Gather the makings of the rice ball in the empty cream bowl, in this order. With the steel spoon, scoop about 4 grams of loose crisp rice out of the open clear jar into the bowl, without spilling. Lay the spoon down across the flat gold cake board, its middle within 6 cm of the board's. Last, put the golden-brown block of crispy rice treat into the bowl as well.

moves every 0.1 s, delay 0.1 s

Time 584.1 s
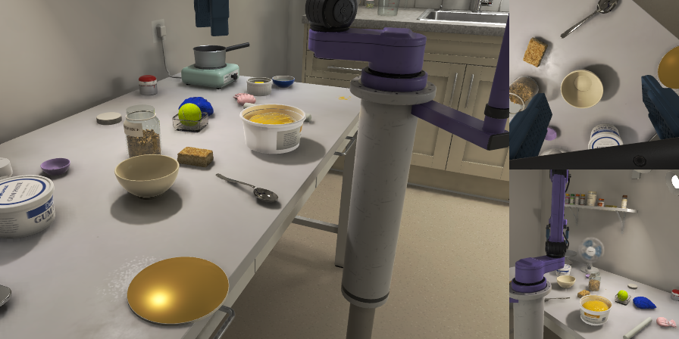C525 R480533458500600500534500406094e538453485

hold
R500501500500498500500
R501503501500495500495
R501507503500491500500
R502511504500486500497
R502513505500483500500
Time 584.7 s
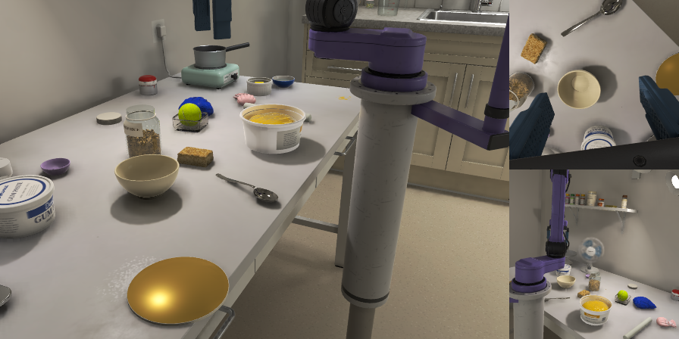C525 R481535459500600500544500410086e538453485

R502513505500482500496
R503513505500482500500
R502513505500482500497
R502513505500482500500
R502513504500482500496
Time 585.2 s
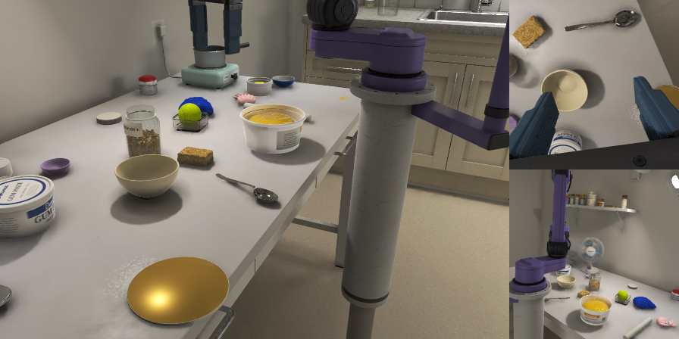C525 R482542462500600500572500431079e536453486

R502513505500483500500
R503513505500483500497
R503513505500482500500
R502514505500482500496
R502515505500482500500
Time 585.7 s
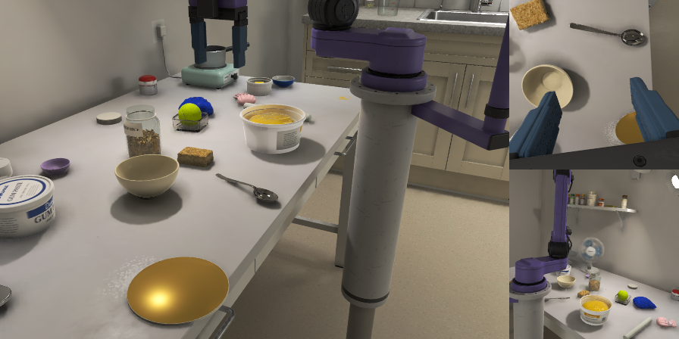C525 R483549464500600500590500456072e534453486

R502515505500482500497
R502515505500482500500
R502515504500482500496
R503517505500482500500
R503518505500482500497
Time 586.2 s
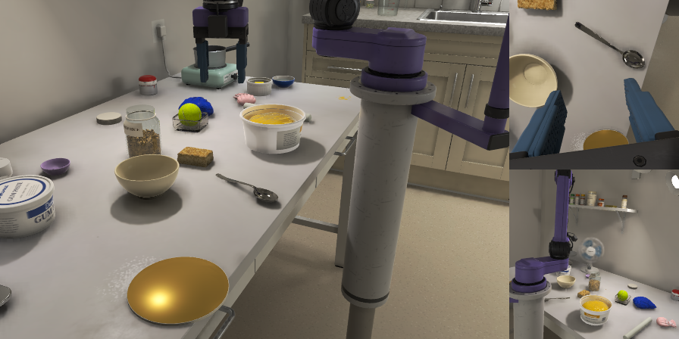C525 R485559467500600500600500493061e529454485

R502518505500482500500
R502519505500483501497
R502521504500483501500
R502523504500482500496
R502526505500482500500
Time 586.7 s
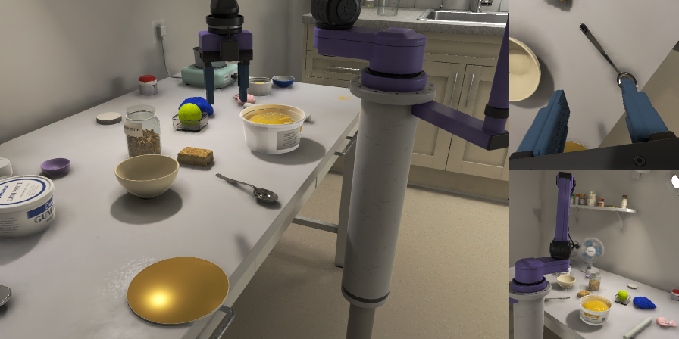C525 R486570470500600500596500527051e521456483

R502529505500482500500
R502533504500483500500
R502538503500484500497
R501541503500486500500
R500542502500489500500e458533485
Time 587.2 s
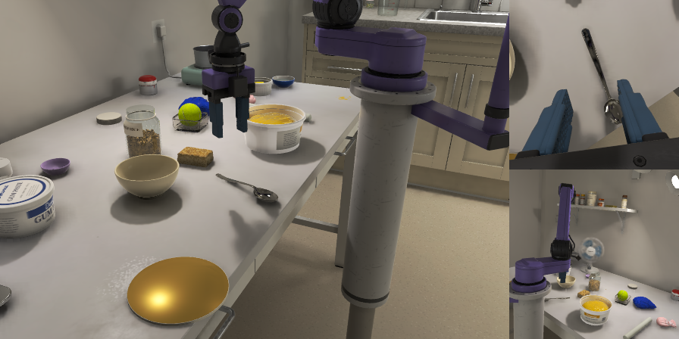C525 R487589472500600500582500557048e504464478

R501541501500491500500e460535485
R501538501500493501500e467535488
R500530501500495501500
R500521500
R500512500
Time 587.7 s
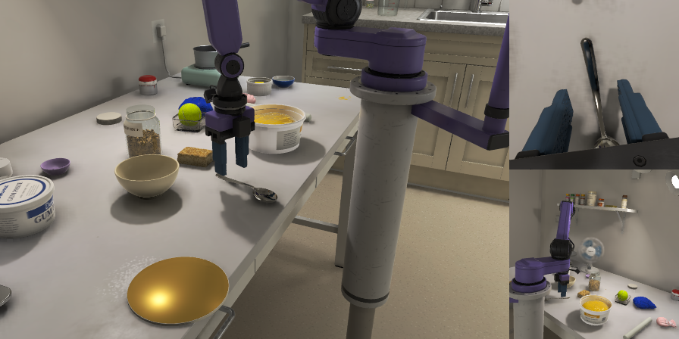C525 R487609473500600500574500568048e485483472

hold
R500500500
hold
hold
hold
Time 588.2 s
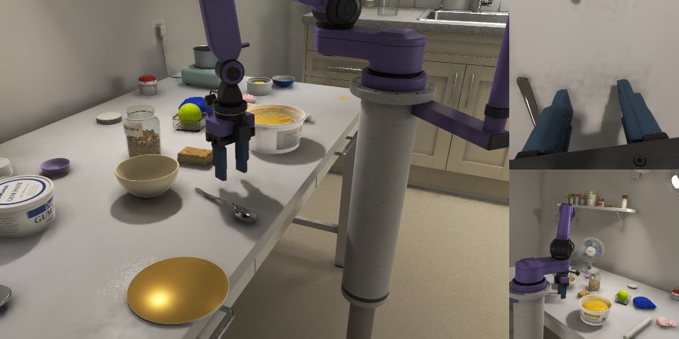C525 R487611473500600500574500568048e483486471

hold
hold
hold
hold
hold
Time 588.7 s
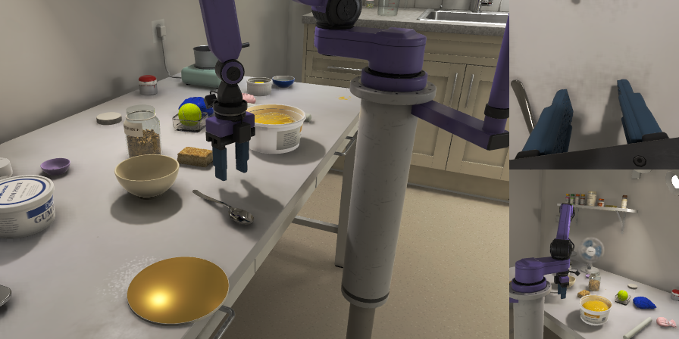C525 R487611473500600500574500568048e483486471

hold
hold
R498500496
R495500491
R491500485500501500500
R488500480
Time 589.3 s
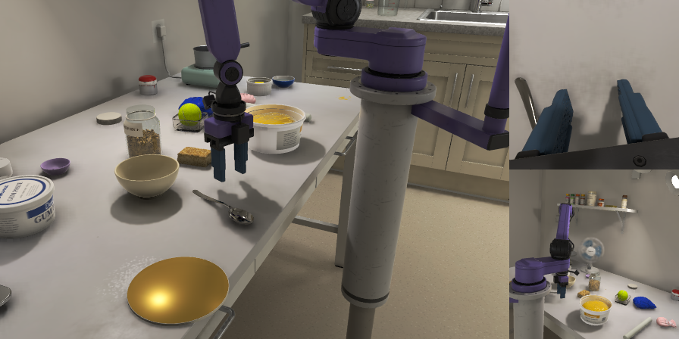C525 R486611471500600500574500568048e483486469

R487500477500501500500
R486500476500502500500
R486500476
R487500478500501500500
R490500483500501500500
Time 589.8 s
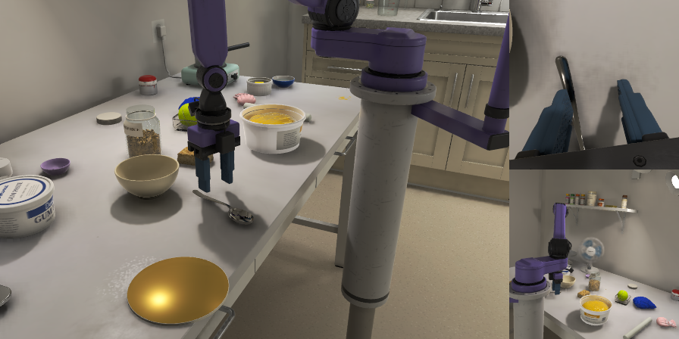C525 R479611458500600500576500566048e483486460

R494500489e504501496
R497500495e505501500
R499500499e502500501
hold
hold
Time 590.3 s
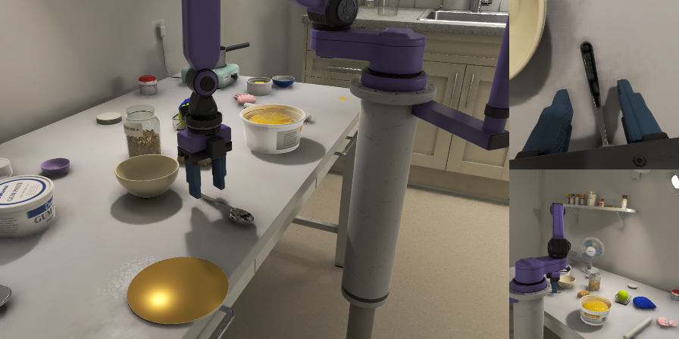C525 R476611453500600500576500565048e484487458

R500500500500500500484
R500502500
R500505500
R500506500
R501506500
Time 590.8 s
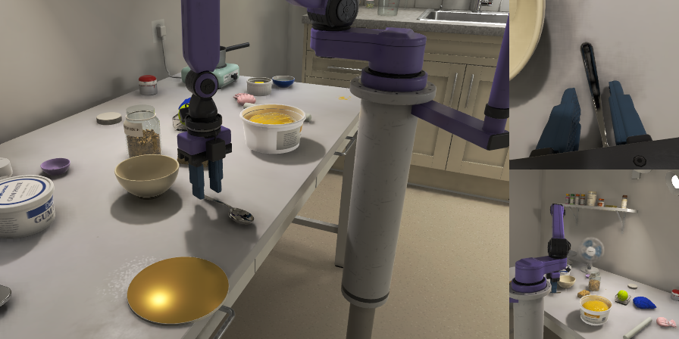C525 R476612453500600500576500565032e483488457

R501505500
R500505500
R500505500
R500503500
R500502500
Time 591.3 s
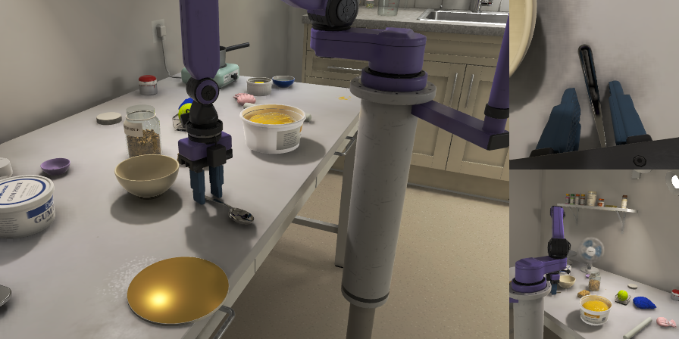C525 R476615453500600500576500565032e482491457

R500503500
R500503500
R500503500
R500500500
hold
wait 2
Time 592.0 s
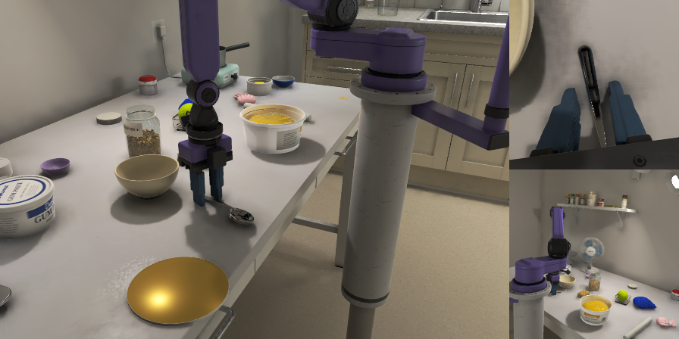C525 R476616453500600500576500565032e482492456

hold
hold
R500500500500500500468
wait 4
R500496500
R500491500
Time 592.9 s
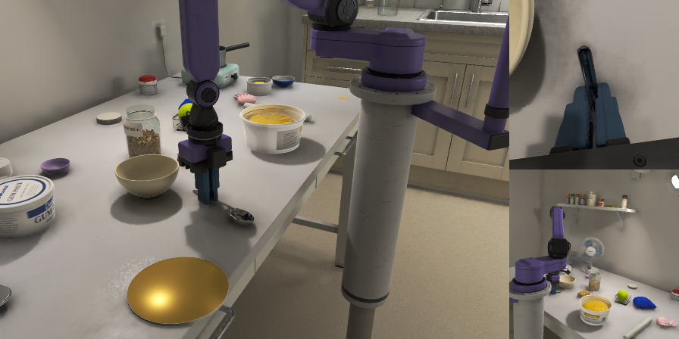C525 R476616453500600500576500565010e482492456

R500485501
R500480502500501500500
R500478504500503500500
R500477506500504500500
R501475507500504500500
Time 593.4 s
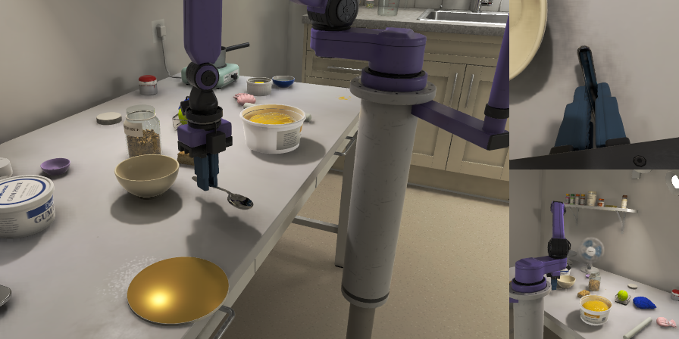C525 R476607454500600500577500563010e486483459

R501473508500505500500
R501471509500506500500
R501469510500506499500
R500467514501507500500
R498466519502509501500
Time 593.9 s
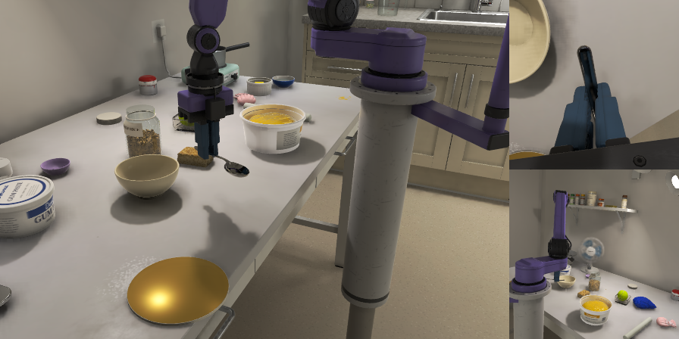C525 R476591459500600500583500555010e496470468

R496468525504512502500
R493470531506514503500
R491473535508514503500
R490476536509514503500
R490479535510515503500
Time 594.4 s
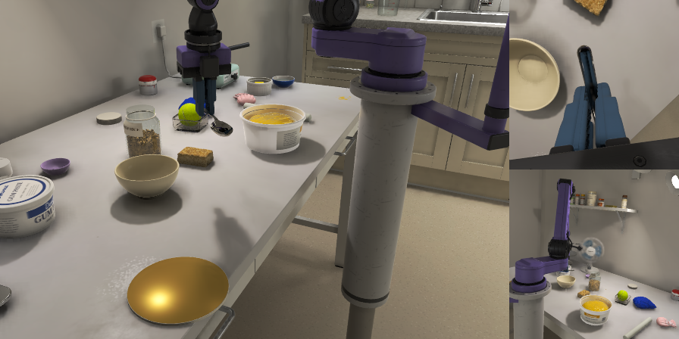C525 R474575472497600507593500538010e510460479

R490481534511515503500
R489482533511514502500
R489484531511514501500
R489485530511514501500
R489486529511513501500
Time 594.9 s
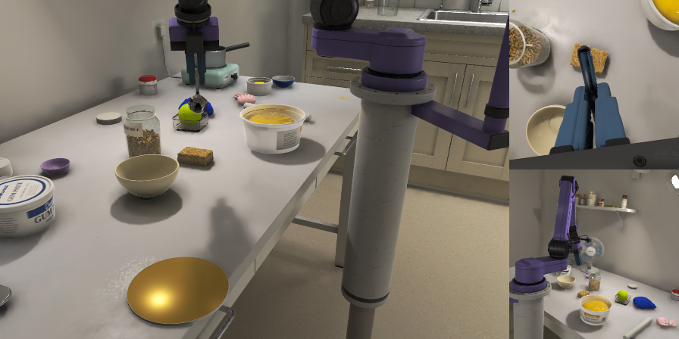C525 R469564491497596527599500511010e513458484

R488487527511513500500
R487488526511514499500
R487488525511514499500
R486489524511513498500
R485490523512513497500
